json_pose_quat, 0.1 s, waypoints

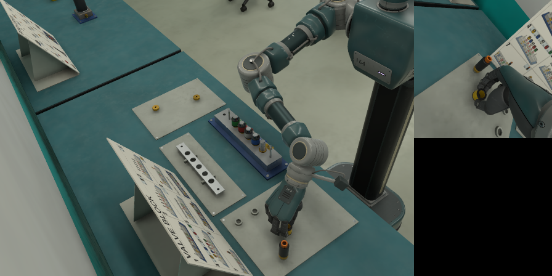R 569 189 828, 0 0 -100, 97 26 0, 22, tips 15 26 125, 24 63 126, 6 63 126, -10 40 66, -21 39 60. Base. Camera 957 577 1733, -31 -63 -71, -84 54 -11
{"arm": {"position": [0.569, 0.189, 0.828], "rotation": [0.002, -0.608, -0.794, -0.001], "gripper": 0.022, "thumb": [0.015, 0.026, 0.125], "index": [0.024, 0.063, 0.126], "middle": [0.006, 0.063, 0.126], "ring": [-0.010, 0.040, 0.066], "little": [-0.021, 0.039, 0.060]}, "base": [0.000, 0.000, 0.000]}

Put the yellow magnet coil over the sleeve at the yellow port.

{"arm": {"position": [0.569, 0.188, 0.827], "rotation": [0.003, -0.610, -0.793, -0.001], "gripper": 0.005, "thumb": [0.016, 0.040, 0.122], "index": [0.023, 0.055, 0.124], "middle": [0.006, 0.060, 0.124], "ring": [-0.010, 0.040, 0.063], "little": [-0.020, 0.039, 0.057]}, "base": [-0.001, -0.001, -0.001]}
